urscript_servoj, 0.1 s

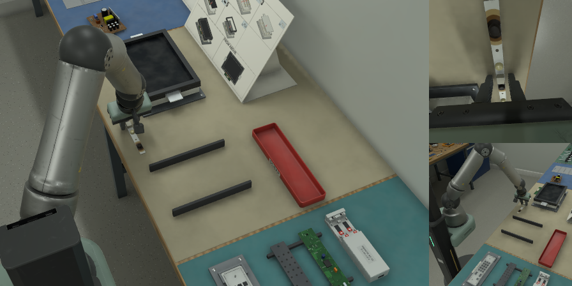R joints 52 34 12 115 23 18 -64, 461 -311 17, 35 0 -94, 0 100 0, 28. Torso joints 426. Base. Camera -701 -29 1220, 61 -29 -74, -43 -90 0
servoj([0.9013, 0.5936, 0.2050, 2.0019, 0.4008, 0.3136, -1.1120])
rq_move(190)
set_torso([0.426])
set_base([0.000, 0.000, 0.0000])

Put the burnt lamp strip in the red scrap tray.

rq_move(255)
set_base([0.000, 0.000, 0.0001])
